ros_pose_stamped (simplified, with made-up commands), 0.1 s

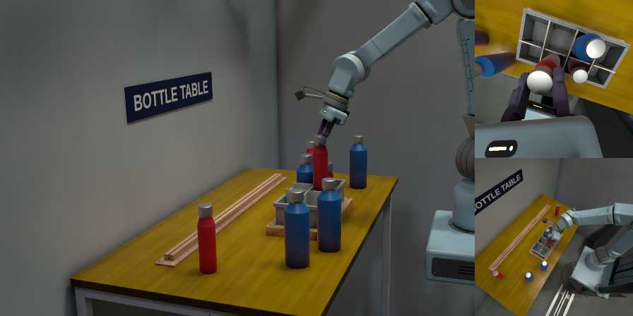R 466 103 235, 38 21 -90, 48 -88 0, 31. Base. Camera 89 1539 515, 38 -90 -22, -92 -38 -4
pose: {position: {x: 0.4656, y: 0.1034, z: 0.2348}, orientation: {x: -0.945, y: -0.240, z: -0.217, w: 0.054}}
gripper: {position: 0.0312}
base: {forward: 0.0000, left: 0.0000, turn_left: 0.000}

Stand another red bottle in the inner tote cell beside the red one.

pose: {position: {x: 0.4660, y: 0.1043, z: 0.1978}, orientation: {x: -0.945, y: -0.240, z: -0.216, w: 0.055}}
gripper: {position: 0.0000}
base: {forward: 0.0000, left: 0.0002, turn_left: 0.000}
